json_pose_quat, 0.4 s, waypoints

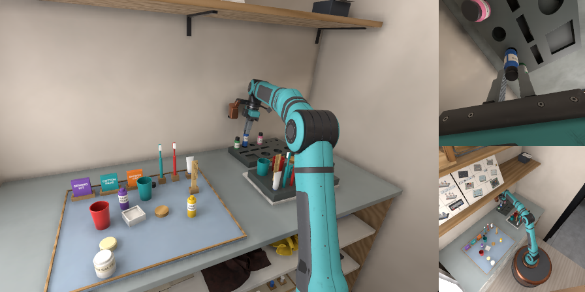R 873 -233 124, 4 15 -99, -97 24 0, 22. Camera -88 405 557, 81 -41 -42, -43 -90 5
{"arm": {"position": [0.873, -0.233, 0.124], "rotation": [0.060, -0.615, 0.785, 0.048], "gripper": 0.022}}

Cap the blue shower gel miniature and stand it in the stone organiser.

{"arm": {"position": [0.874, -0.230, 0.123], "gripper": 0.000}}
